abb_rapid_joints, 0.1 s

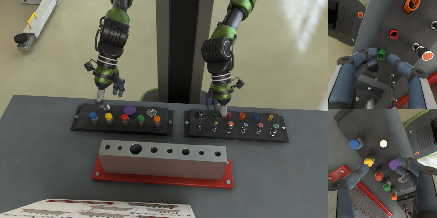R joints -4 -14 106 -21 -58 -147, 437 -231 105, 0 0 -100, -91 41 0, 55, tips 0 -36 146, 12 35 147, -12 35 147. L joints -22 -10 94 -30 -59 -125, 418 127 47, -5 -2 -100, 92 38 -5, 21, tips 0 19 146, 12 -18 147, -12 -20 147. Torso joints 762. Base. Camera 1093 -9 861, -64 -4 -77, -7 100 0
T_ROB_R: MoveAbsJ [-3.6,-13.8,106.4,-20.7,-57.6,-146.6], vmax, fine, tool0;
T_ROB_R: g_MoveTo 54.6;
T_ROB_R: Set_thumb [0.0,-36.4,145.6];
T_ROB_R: Set_index [11.5,35.3,146.8];
T_ROB_R: Set_middle [-11.5,35.3,146.8];
T_ROB_L: MoveAbsJ [-22.3,-10.5,94.3,-29.8,-59.2,-125.1], vmax, fine, tool0;
T_ROB_L: g_MoveTo 21.0;
T_ROB_L: Set_thumb [0.0,19.3,145.7];
T_ROB_L: Set_index [11.5,-18.2,147.1];
T_ROB_L: Set_middle [-11.5,-19.6,147.2];
Set_torso [762.0];
Set_base [0.0,0.0,0.0];

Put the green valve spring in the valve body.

T_ROB_R: g_MoveTo 55.0;
T_ROB_R: Set_thumb [0.0,-36.6,145.6];
T_ROB_R: Set_index [11.5,35.7,146.8];
T_ROB_R: Set_middle [-11.5,35.7,146.8];
T_ROB_L: MoveAbsJ [-22.4,-10.3,92.6,-30.2,-57.9,-124.2], vmax, fine, tool0;
T_ROB_L: g_MoveTo 10.9;
T_ROB_L: Set_thumb [0.0,13.8,145.7];
T_ROB_L: Set_index [11.5,-12.3,147.1];
T_ROB_L: Set_middle [-11.5,-13.6,147.1];
Set_base [0.1,-0.1,0.0];
